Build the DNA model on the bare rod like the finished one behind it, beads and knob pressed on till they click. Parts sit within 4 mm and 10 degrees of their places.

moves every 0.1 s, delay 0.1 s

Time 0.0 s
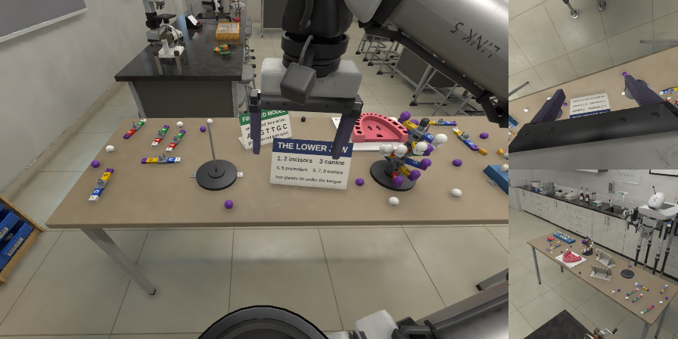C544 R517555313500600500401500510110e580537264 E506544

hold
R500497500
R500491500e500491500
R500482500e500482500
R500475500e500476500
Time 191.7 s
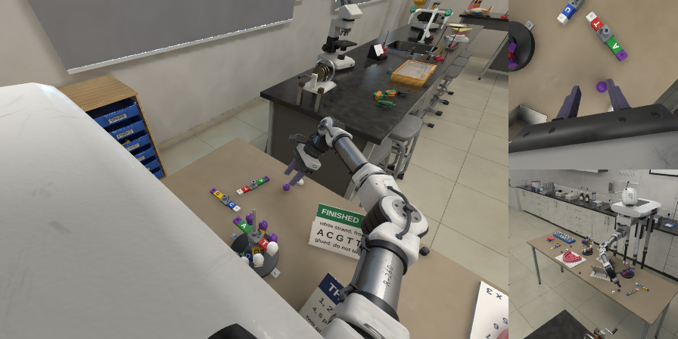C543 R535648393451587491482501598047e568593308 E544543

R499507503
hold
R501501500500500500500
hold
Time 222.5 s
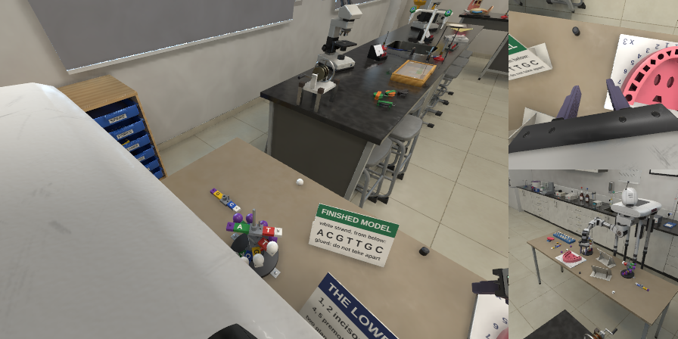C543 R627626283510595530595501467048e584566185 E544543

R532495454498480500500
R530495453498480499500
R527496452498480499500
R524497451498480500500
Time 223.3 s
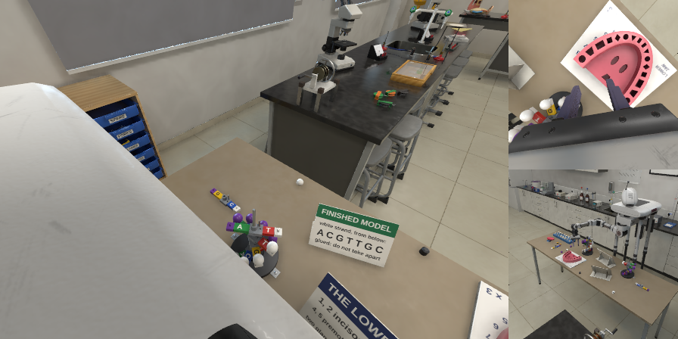C543 R649622243493596526597500523048e579571178 E544543

R509503447498480499500
R505506447499480499500
R502508446500480499500
R498511446500480500500
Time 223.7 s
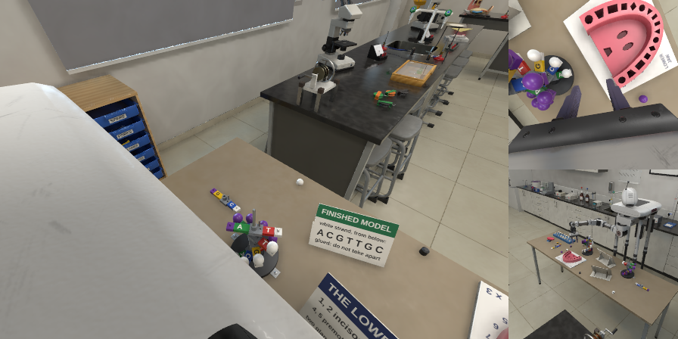C543 R653623221487597522587501549048e577572176 E544543

R493514446500480500500
R489518447501480501500
R486520449501481501500
R482523450501481502500
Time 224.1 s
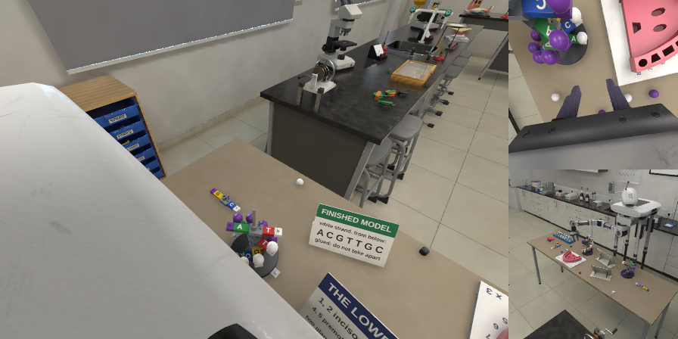C543 R650629199481596518570500572048e573575172 E544543

R479525453502482502500
R477528456502483503500
R477529460501485503500
R479527468501487502500
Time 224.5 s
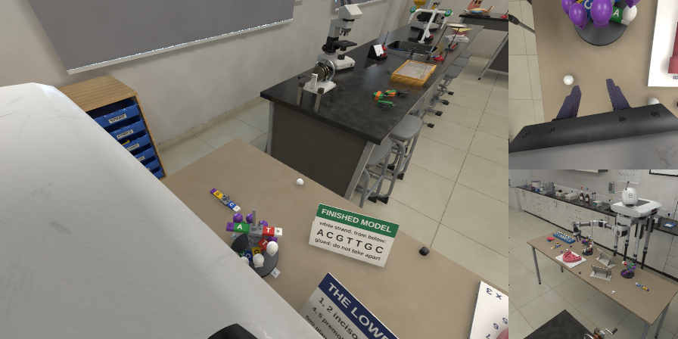C543 R641639179473595515549500587048e568580167 E544543

R482523477501489502500
R487518486500493502500
R493512493500496501500
R497506497500498500500
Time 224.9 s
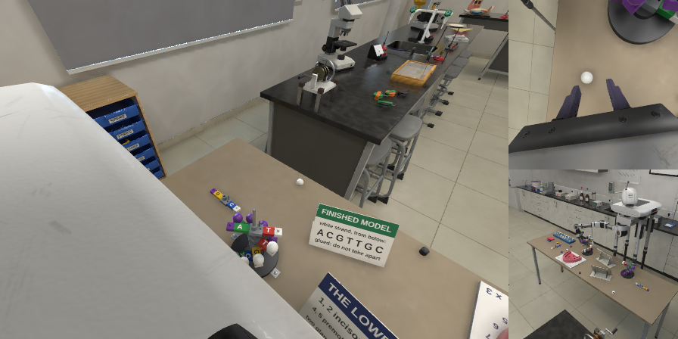C543 R634649169468594511535500594048e564584164 E544543

R499502499
hold
hold
hold
R497501500
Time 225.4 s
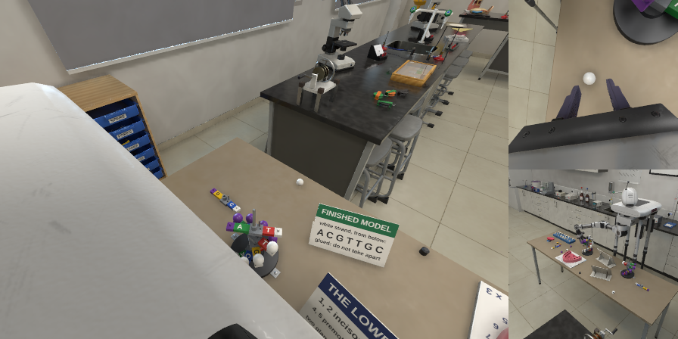C543 R633651168468594511533500594048e563585163 E544543

R493503499
R489509498
R488516498
R490522498501500501500
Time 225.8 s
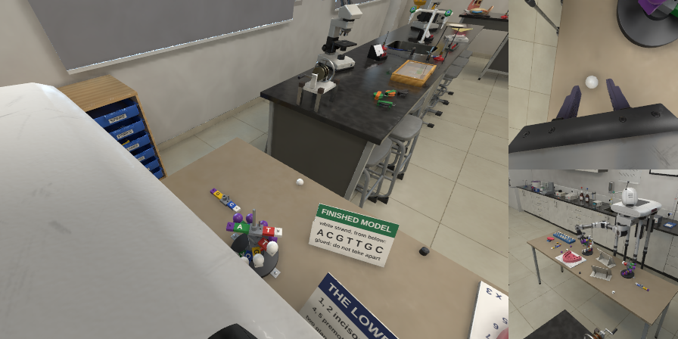C543 R630653168468594511533500594048e561585162 E544543

R495522499
R499518500
R500512500
hold
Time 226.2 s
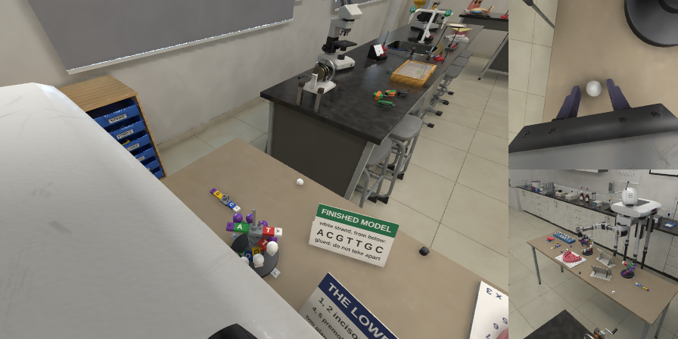C543 R627661167467594512533500594048e559590161 E544543

R500502500
hold
R500500500500500500460
R500500500500500500460
R500500500500500500460
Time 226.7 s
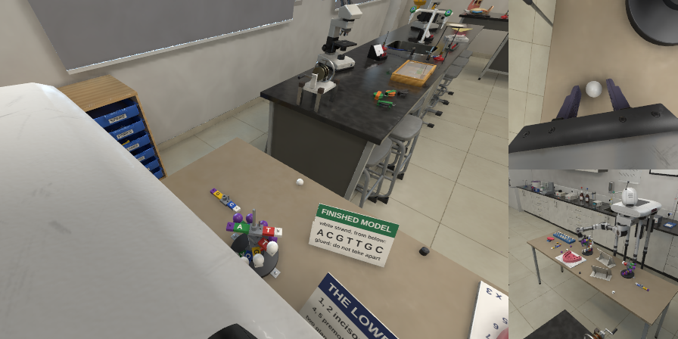C543 R627662167467594512533500594048e559590162 E544543

R500500500500500500460
R500500500500500500469
hold
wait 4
R500495500500500500508
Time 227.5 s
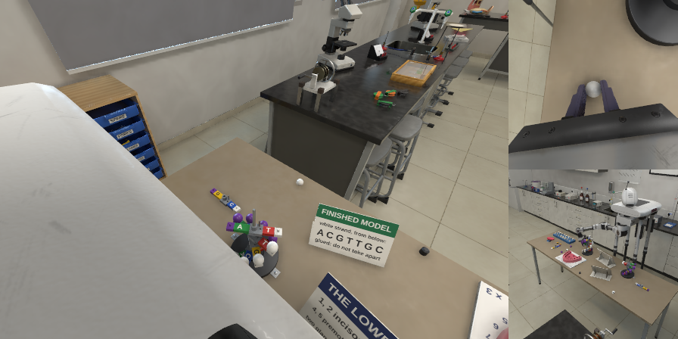C543 R627662167467594511533500594027e559590162 E544543

R501489501
R504480503
R509474507
R520472516500500501500
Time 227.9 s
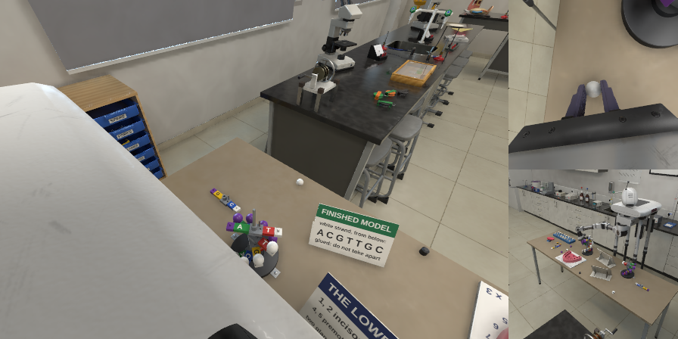C543 R629656168467594512533500594027e559588161 E544543

R530474525
R537477534500500502508
R537481539
R536484543500500501500
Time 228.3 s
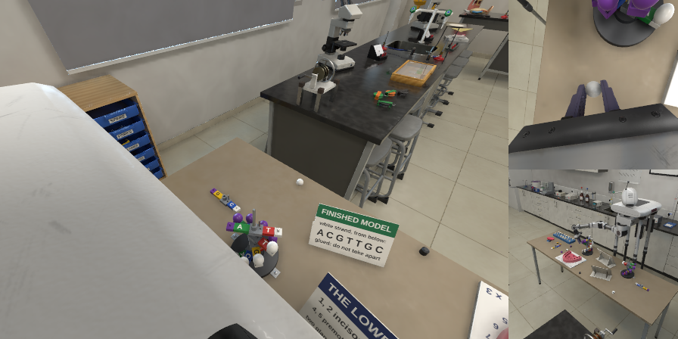C543 R641646179465593512533500594028e570583169 E544543

R532485545500500501500
R527487549501500501500
R520489552501500501500
R510490555500500501500
